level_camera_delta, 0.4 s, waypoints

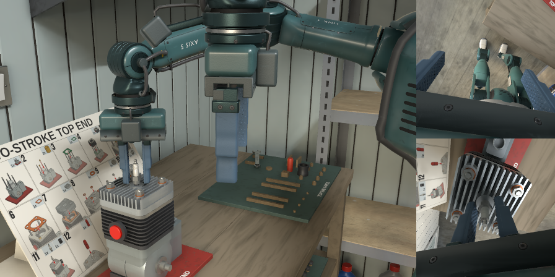R -131 296 737, 0 100 0, 100 0 4, 26. L 28 157 465, 0 100 0, 17 0 99, 110. Base. Camera 516, 0 29 96, 100 0 0

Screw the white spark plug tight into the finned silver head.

R498500500501388500500 L501499500 B500500500
